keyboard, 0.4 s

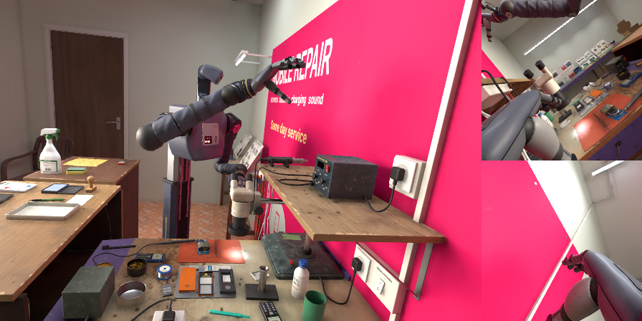R 169 -76 902, 91 24 -35, 23 -97 -6, 96, tips 15 -12 123, 21 106 124, 4 106 125, -13 107 122, -28 104 102. L 0 462 1275, -6 79 -61, 7 62 79, 96, tips 15 12 123, 21 -106 124, 4 -106 125, -13 -107 122, -28 -104 102. Base. Camera 630, 2 21 98, 100 -9 0

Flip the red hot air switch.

R> a7 f122 s49 i45 e6 j6
